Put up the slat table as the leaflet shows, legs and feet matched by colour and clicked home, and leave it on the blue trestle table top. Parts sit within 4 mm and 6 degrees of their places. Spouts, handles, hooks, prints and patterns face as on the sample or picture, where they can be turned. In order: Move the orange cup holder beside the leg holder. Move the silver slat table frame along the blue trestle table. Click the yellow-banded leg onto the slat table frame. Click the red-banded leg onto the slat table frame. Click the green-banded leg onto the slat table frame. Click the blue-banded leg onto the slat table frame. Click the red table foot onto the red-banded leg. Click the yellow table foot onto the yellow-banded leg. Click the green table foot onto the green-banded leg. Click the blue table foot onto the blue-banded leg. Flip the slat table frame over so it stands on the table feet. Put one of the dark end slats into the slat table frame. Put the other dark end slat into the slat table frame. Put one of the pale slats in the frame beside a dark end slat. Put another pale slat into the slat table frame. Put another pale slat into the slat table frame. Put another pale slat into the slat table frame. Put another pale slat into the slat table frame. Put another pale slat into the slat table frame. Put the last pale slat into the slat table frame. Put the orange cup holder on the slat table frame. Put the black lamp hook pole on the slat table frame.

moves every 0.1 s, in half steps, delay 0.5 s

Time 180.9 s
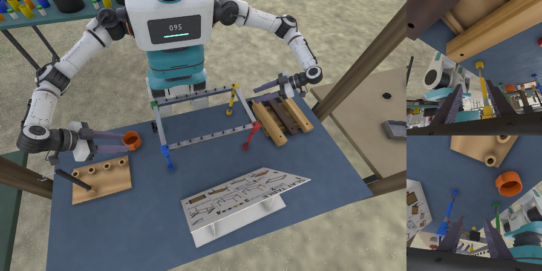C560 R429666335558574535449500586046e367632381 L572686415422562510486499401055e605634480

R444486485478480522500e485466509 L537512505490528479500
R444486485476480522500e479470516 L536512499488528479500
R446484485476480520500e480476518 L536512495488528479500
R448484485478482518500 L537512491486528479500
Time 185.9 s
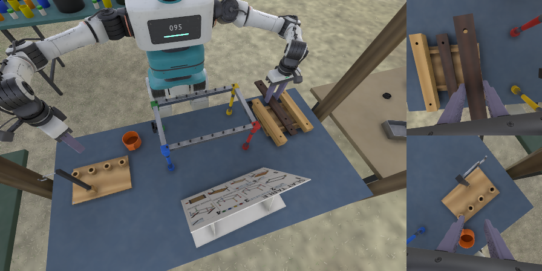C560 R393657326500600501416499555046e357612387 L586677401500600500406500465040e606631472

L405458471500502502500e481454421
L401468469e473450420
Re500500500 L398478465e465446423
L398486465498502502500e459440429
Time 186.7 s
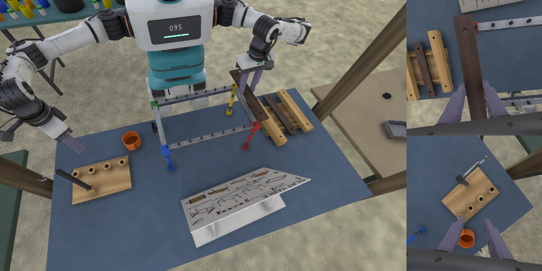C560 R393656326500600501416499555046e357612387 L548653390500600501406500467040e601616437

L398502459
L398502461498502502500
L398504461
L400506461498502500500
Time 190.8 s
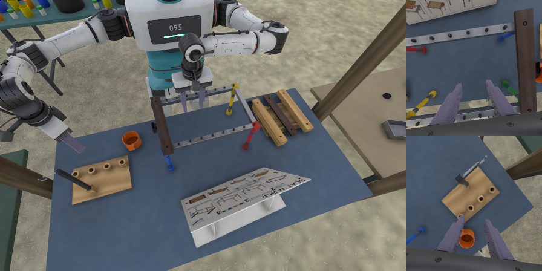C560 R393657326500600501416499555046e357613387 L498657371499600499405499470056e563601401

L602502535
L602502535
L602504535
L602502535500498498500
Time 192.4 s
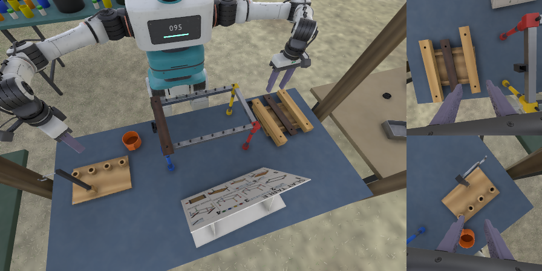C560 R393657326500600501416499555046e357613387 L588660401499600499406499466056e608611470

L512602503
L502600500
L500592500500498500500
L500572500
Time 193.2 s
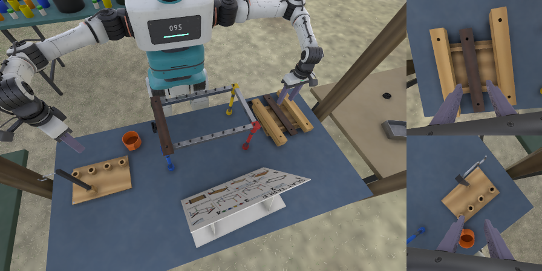C560 R393657326500600501416499555046e357613387 L610691408500600500406500465056e607615483

hold
L500514500
L502528502
L504540502
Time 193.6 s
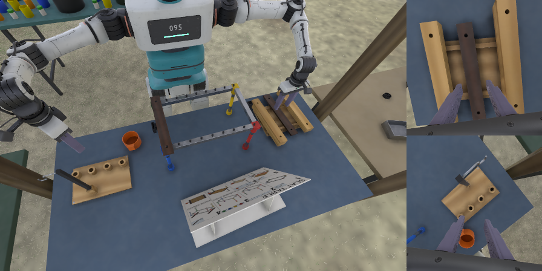C560 R393657326500600501416499555046e357613387 L610700408500600500406500465056e607616482

L502546500
L500538500
L500526500
hold
hold
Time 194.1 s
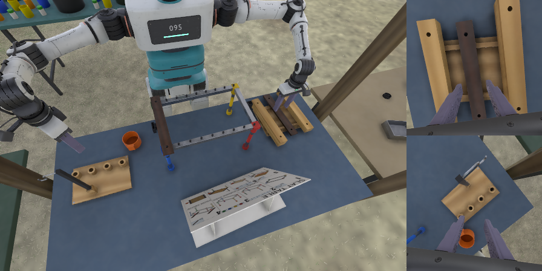C560 R393657326500600501416499555046e357613387 L610704409500600500406500465056e607617481

L500500500
hold
L500500500500498500478
hold
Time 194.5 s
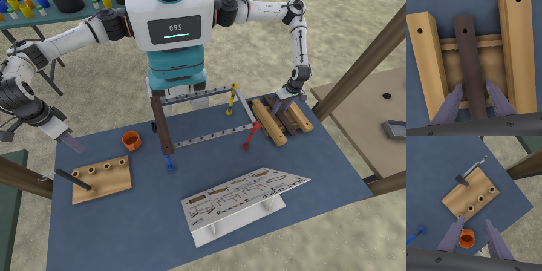C560 R393657326500600501416499555046e357613387 L610712409500600500406500465056e607618479

hold
hold
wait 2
L500498500
L500488502
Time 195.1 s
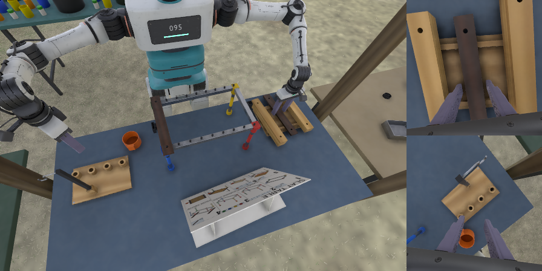C560 R393657326500600501416499555046e357613387 L610712408500600500407500464056e607618479

L500474500
L500450500
L498426500500502500500
L492408497
L479400492500502500500
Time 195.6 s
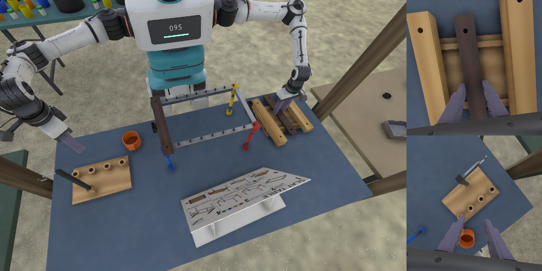C560 R393657326500600501416499555046e357613387 L610712409500600500407500464040e607618479

L460402484
L442410479502502500500
L427424473502504500500e504492461
L419434467
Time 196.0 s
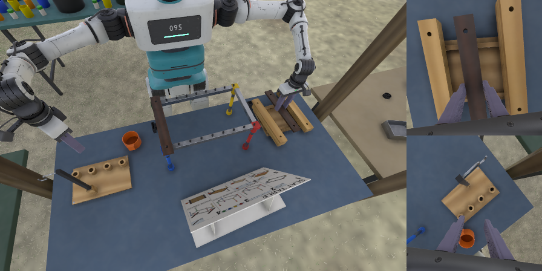C560 R393657326500600501416499555046e357613387 L610701409500600499407500464040e607616482

L412442466500502502500
L409448466500502502500
L406450464
L406450464500502502500
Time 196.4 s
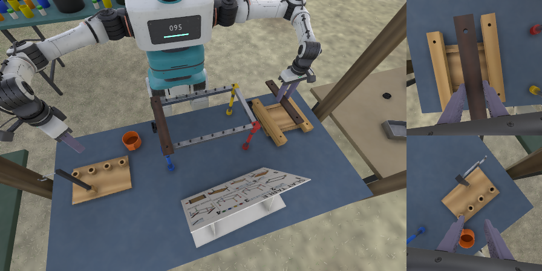C560 R393657326500600501416499555046e357613387 L602680406500600499406500466040e607615481

L406452464500504502500e485458423
L406456464
L410462464500502500500
L415476468
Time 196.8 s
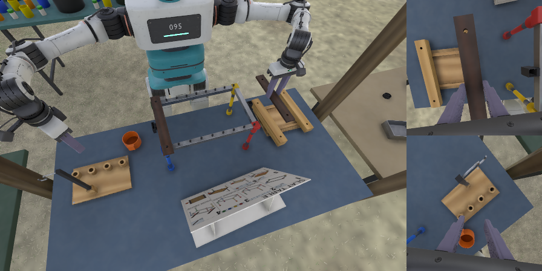C560 R393657326500600501416499555046e357612387 L583667399500600500405500467040e608614468

L437496476
L462512485498502502500
L485512493
hold
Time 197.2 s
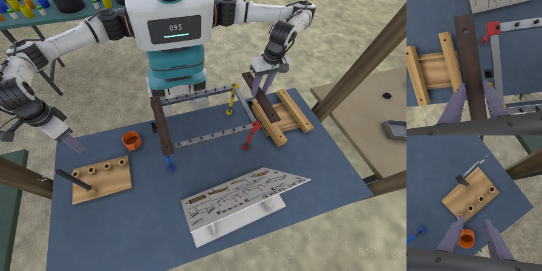C560 R393657326500600501416499555046e357613387 L563656391500600500405500469040e605607450

hold
L502516498
L502532498
L502530498
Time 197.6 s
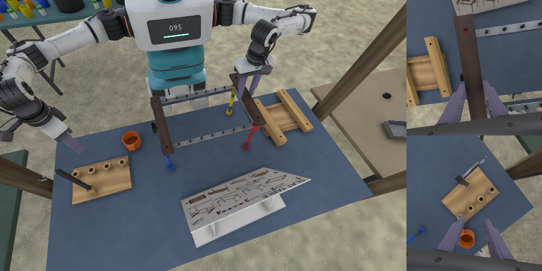C560 R393657326500600501416499555046e357613387 L549654386500600500404500470040e600605437

L500518500
L500516500
L500518500500500500516
L500512500
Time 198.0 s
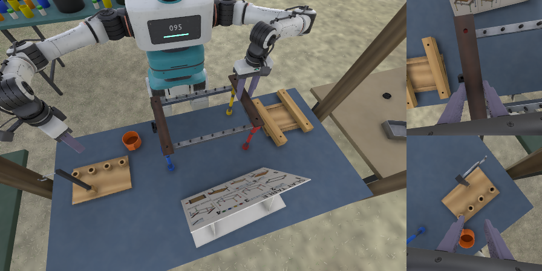C560 R393657326500600501416499555046e357613387 L548656385500600500404500471040e600606437

hold
hold
hold
hold
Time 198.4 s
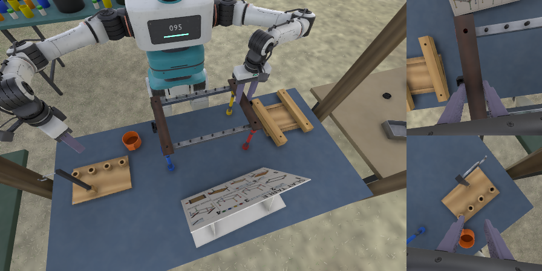C560 R393657326500600501416499555046e357613387 L548662385500600500404500471040e601608438

hold
hold
L500490500
L504480502
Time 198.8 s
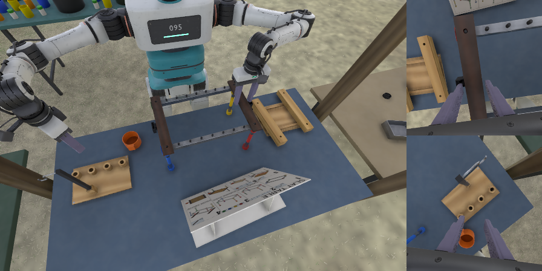C560 R393657326500600501416499555046e357613387 L548663385500600500404500471056e601609438

L523472506500498500500
L547468510502494500500
L572474515502492502500
L588488518502492502500e522500562
L590514520502494500500e517506559
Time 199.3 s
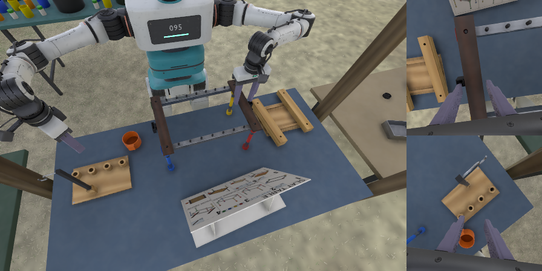C560 R393657326500600501416499555046e357613387 L548662385500600500404500471056e601608438

L582540519502496500500
L570564516
L559580511500502498500
L549588510
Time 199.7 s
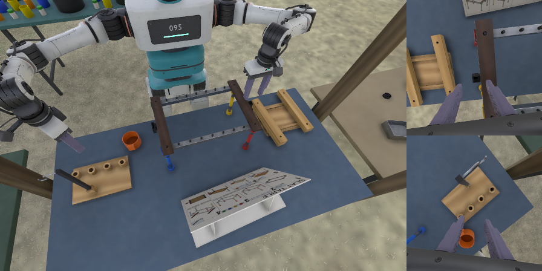C560 R393657326500600501416499555046e357613387 L560656388499600501406499467056e603607444

L543588508498502498500
L539584508496502498500
L533576509496502498500
L525558506
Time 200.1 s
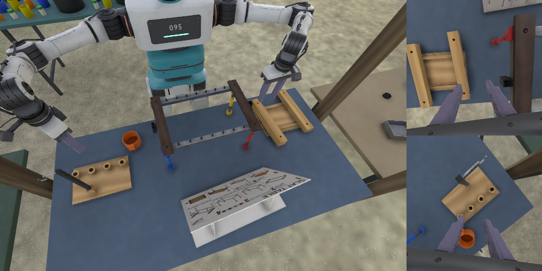C560 R393657326500600501416499555046e357613387 L577666391498600502407499464056e607611457

L516540503
L508518501
L502504502
hold
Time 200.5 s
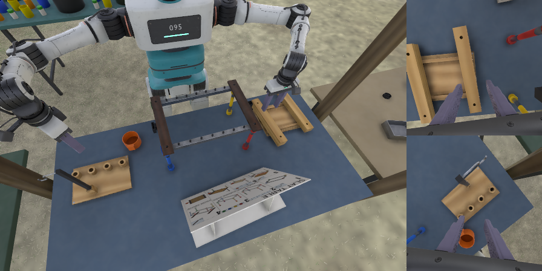C560 R393657326500600501416499555046e357613387 L587685393499600501406499466056e608616464

hold
L500514498500498500500
L500530498500494500500
L500542498
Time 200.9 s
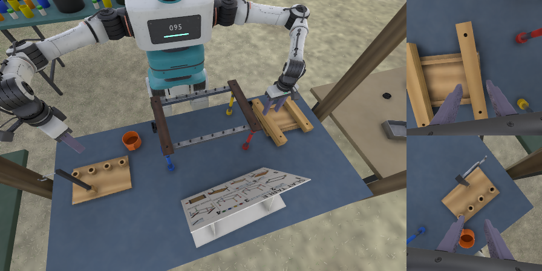C560 R393657326500600501416499555046e357613387 L590692394499600500406499467056e608617466

L500546498
L498538500498498500500
L500524500e500500496
L500510500e499496494
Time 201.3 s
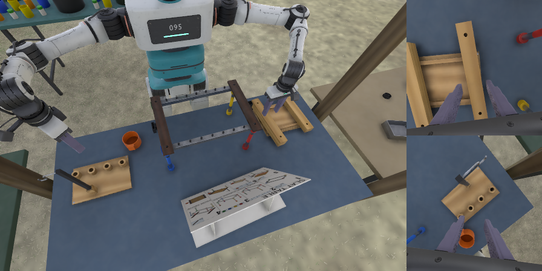C560 R393657326500600501416499555046e357613387 L590695394499600500406499465056e608618466

L500502500
hold
hold
L500500500500500500478
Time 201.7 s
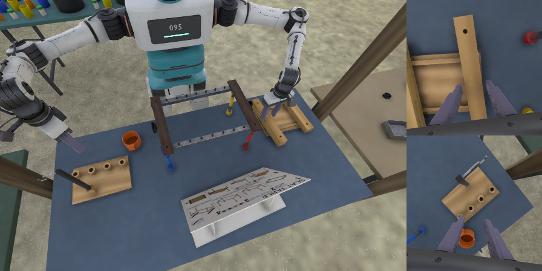C560 R393657326500600501416499555046e357613387 L590703393499600499407499463056e608620465

hold
hold
hold
hold
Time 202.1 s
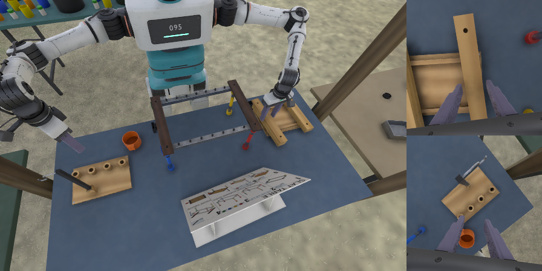C560 R393657326500600501416499555046e357613387 L590704393499600499407499463056e608619465

hold
L500498500
L500488500
L498474498
L490454497500502498500
L480436498
L471418495500502500500
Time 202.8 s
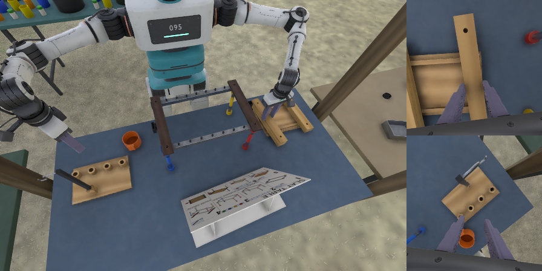C560 R393657326500600501416499555046e357613387 L590704393499600499407499463040e608619465

L465406493500504500500
L461404492
L461404490502502500500
L455408488502502502500e495474462
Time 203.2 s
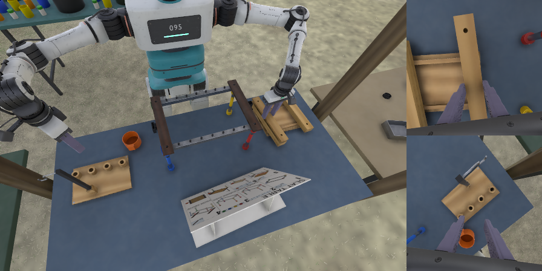C560 R393657326500600501416499555046e357613387 L589698393500600499407500464040e608618466

L446414485e492470453
L436424482502502502500e486474439
L424436479e482470433
L413452476e475474426
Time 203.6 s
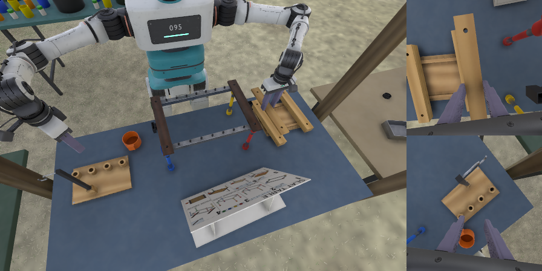C560 R393657326500600501416499555046e357613387 L582679392501600498406500466040e608615463

L405466475e471478424
L401480473e465480423
L399488473e459480423
L399494473e453484424
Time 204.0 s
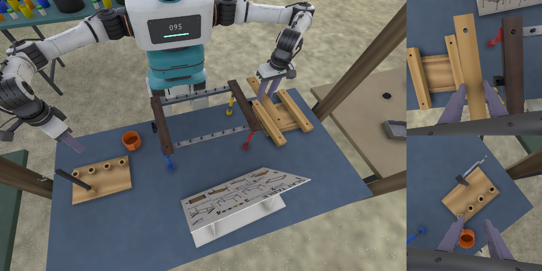C560 R393657326500600501416499555046e357613387 L570660389500600500406500467040e606609453

L401496471e445484425
L401500471500502500500e441486429
L399502471
L399504471498502502500
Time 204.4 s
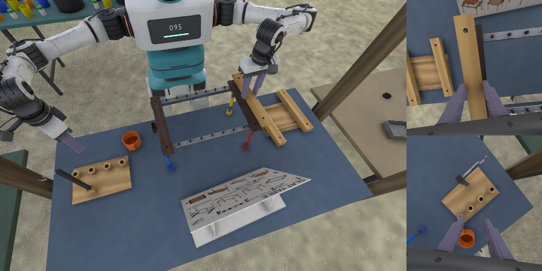C560 R393656326500600501416499555046e357613387 L550652383500600500406500467040e599604436

L399504471
L401506471498502500500
L401508469498502500500
L399508471e416492458
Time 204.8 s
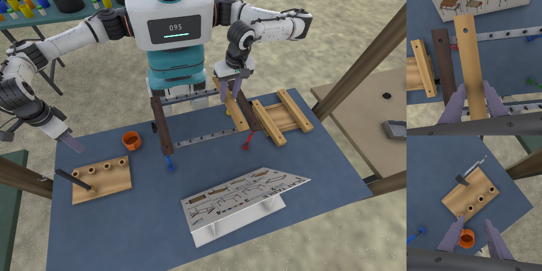C560 R393657326500600501416499555046e357613387 L528651377500600501405501468040e587600419

L401508473498502502500e416492466
L409508474
L420508477498502500500
L436506482
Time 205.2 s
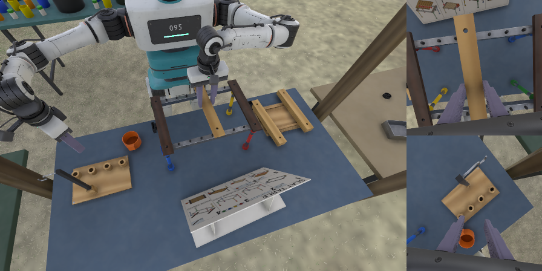C560 R393656326500600501416499555046e357613387 L505652371500600501405501469040e570599406

L455506486
L477502492
L494500497
hold
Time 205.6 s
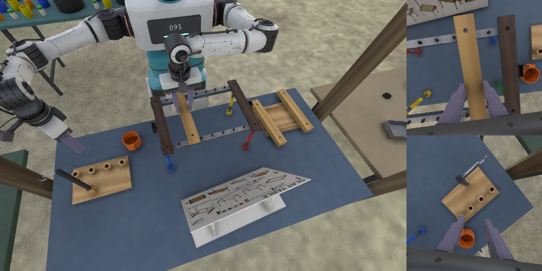C560 R393657326500600501416499555046e357613387 L484654365500600500405500470040e551598397

L500500500
L500502500
L500516500
L498528502
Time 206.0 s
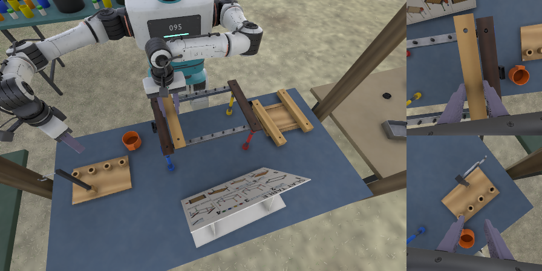C560 R393657326500600501416499555046e357613387 L473655362500600500404500470040e540598395

L500526502
L500518500
L500510500
L500506500500500500516
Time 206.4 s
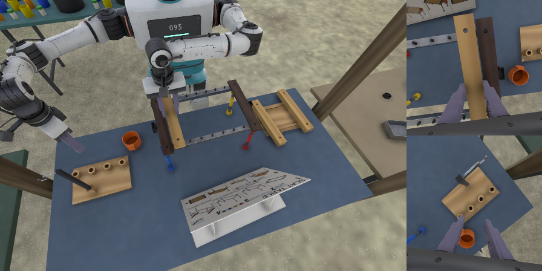C560 R393657326500600501416499555046e357613387 L473656362500600500404500470040e540598395

L500504500
hold
hold
hold
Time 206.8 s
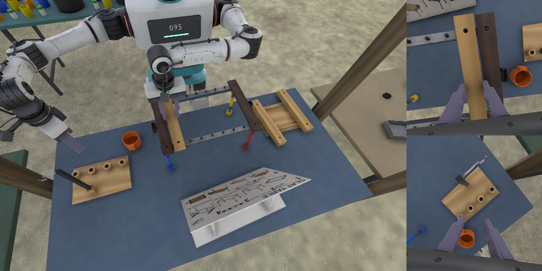C560 R393657326500600501416499555046e357613387 L473661362500600500404500470040e541601395

hold
L500490500
L504480502
L529482507498498500500
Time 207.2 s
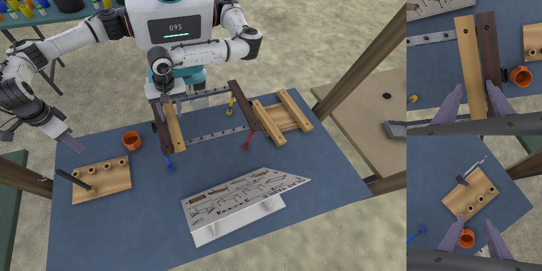C560 R393657326500600501416499555046e357613387 L473662362500600500404500470056e541602394

L560490517e562488514
L585492524500498500500
L599490527500498500500
L603490529500496500500
L605492530500496498500
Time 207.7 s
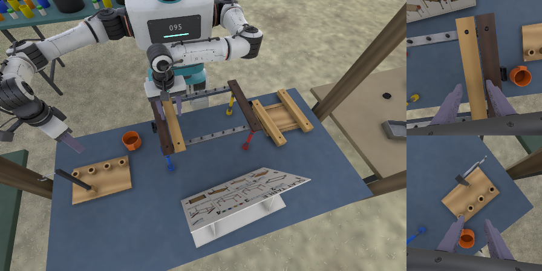C560 R393657326500600501416499555046e357613387 L474659363500600499404500470056e541601395

L605494532500498498500
L605492530500498498500e586500560
L607492530e580500567
L605494530500498498500e575506571
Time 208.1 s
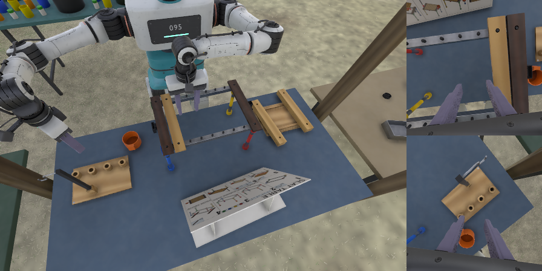C560 R393657326500600501416499555046e357613387 L493657368500600498405499468056e558599399

L605496532e569512576
L605496532502498498500e561510579
L605498532
L603498533500498498500
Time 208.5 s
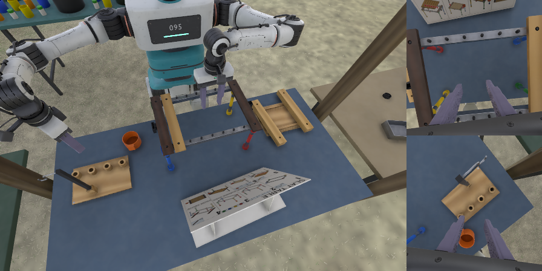C560 R393656326500600501416499555046e357613387 L516655374500600496406499466056e579600411

L603502533
L603508533
L601524531
L595542527502500500500
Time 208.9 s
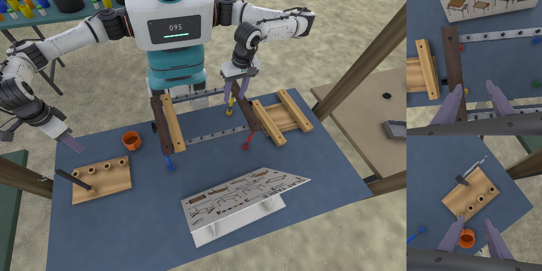C560 R393657326500600501416499555046e357613387 L540654381501600496406499465056e595602428

L580564521
L568580514504500500500
L555592509504502500500
L547598506e504516526
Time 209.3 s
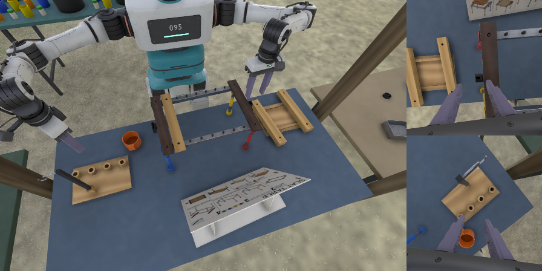C560 R393656326500600501416499555046e357613387 L562656388501600496406499465056e604607448

L541596504502502500500e502512518
L537586505
L528566503500502500500
L518546502
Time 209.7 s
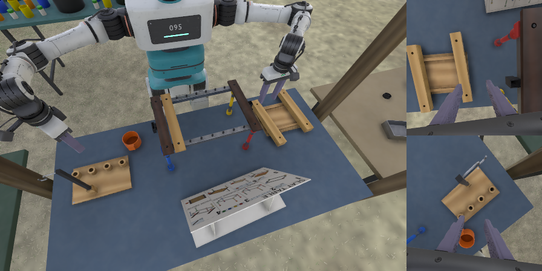C560 R393656326500600501416499555046e357613387 L579671392500600498406499465056e608612462

L510522499
L502506500
hold
hold
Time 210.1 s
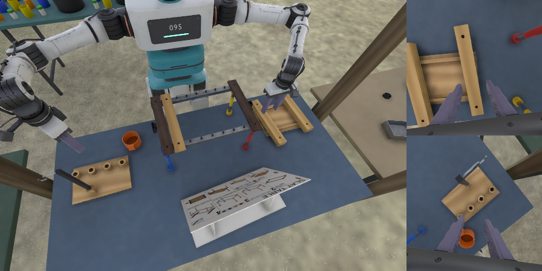C560 R393657326500600501416499555046e357613387 L588691394499600500406499466056e608616466

L500514500500496500500
L502528498500494500500
L500540498500494500500
L500546500
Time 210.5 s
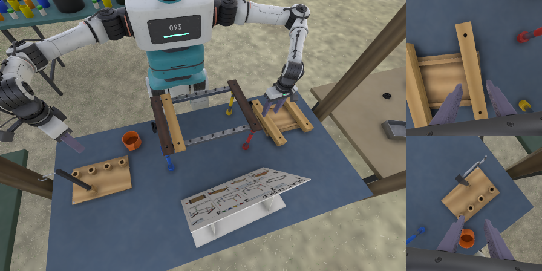C560 R393657326500600501416499555046e357613387 L590695394499600499406499467056e608617466

L500538500
L500526500
L500512500
hold
